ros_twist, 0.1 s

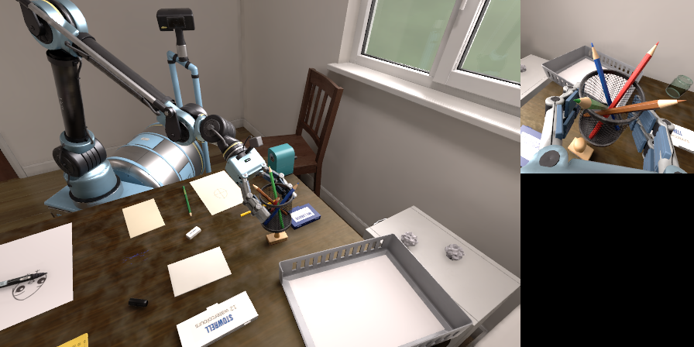R 435 835 186, 44 76 -47, 85 -53 -6, 79. Camera 923 937 647, -77 -23 -59, -28 96 1

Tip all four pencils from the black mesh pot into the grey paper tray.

twist: {linear: {x: 0.055, y: 0.244, z: -0.020}, angular: {x: 0.35, y: 0.44, z: -0.29}}
gripper: {position: 0.070}
